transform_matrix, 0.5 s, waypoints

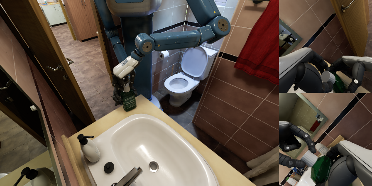R 528 -6 120, 83 55 -8, 55 -83 -1, 88, tips 22 9 177, 29 120 179, 6 116 178, -18 117 173, -40 146 146. L 524 -6 209, 1 2 -100, -34 94 1, 31, tips 22 -39 176, 33 -91 178, 9 -91 177, -15 -61 79, -31 -59 72. Camera 1112 163 699, -73 -11 -68, -10 99 -5
right matrix: 0.068 0.555 0.829 0.528 0.035 -0.832 0.554 -0.006 0.997 -0.009 -0.076 0.120; gripper: 0.088; thumb: 0.022 0.009 0.177; index: 0.029 0.120 0.179; middle: 0.006 0.116 0.178; ring: -0.018 0.117 0.173; little: -0.040 0.146 0.146
left matrix: -0.940 -0.340 0.010 0.524 -0.340 0.940 0.016 -0.006 -0.015 0.012 -1.000 0.209; gripper: 0.031; thumb: 0.022 -0.039 0.176; index: 0.033 -0.091 0.178; middle: 0.009 -0.091 0.177; ring: -0.015 -0.061 0.079; little: -0.031 -0.059 0.072

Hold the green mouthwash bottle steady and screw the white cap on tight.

right matrix: 0.070 0.555 0.829 0.528 0.040 -0.832 0.554 -0.007 0.997 -0.006 -0.081 0.120; gripper: 0.073; thumb: 0.020 0.028 0.177; middle: 0.006 0.100 0.176; ring: -0.018 0.115 0.173; little: -0.039 0.146 0.146
left matrix: -0.908 0.419 0.001 0.524 0.419 0.908 0.006 -0.004 0.001 0.006 -1.000 0.206; gripper: 0.016; thumb: 0.022 -0.061 0.170; index: 0.032 -0.080 0.175; middle: 0.009 -0.081 0.173
